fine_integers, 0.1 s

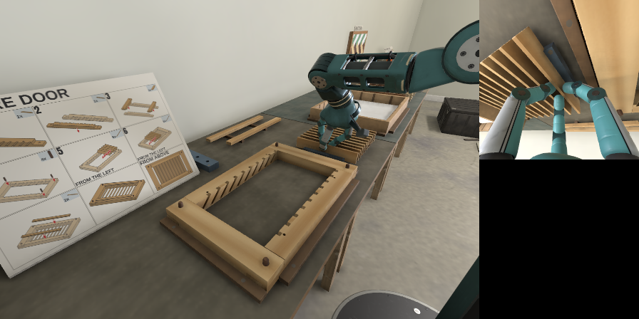R 318 -303 47, 9 -35 -93, 100 3 9, 15, tips 0 -15 153, 14 8 153, -14 8 153. Base. Camera 475 393 357, 15 -86 -48, -99 -16 -2
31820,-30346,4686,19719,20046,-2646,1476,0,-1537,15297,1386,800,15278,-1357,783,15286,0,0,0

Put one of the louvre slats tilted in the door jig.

31823,-30351,3977,19712,20052,-2628,490,0,-937,15297,886,500,15278,-857,483,15286,-18,0,-2
